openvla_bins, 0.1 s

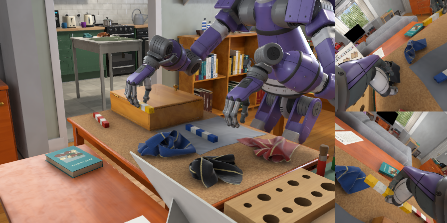R -99 -31 1210, 0 96 29, -82 17 -55, 15, tips 15 29 125, 21 59 126, 4 58 125, -13 58 122. L 214 28 1037, 1 95 30, 83 -18 54, 34, tips 15 -22 124, 21 -72 126, 4 -71 125, -13 -72 121. Base. Camera 1239, -1 -95 -30

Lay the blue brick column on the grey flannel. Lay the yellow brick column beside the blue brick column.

142 129 125 128 126 127 1 128 128 128 128 128 128 128 128 128 128 128 128 128 128 128 128 128 128 93 128 128 128 128 128 128 128 128 128 128 128 128 128 128 128
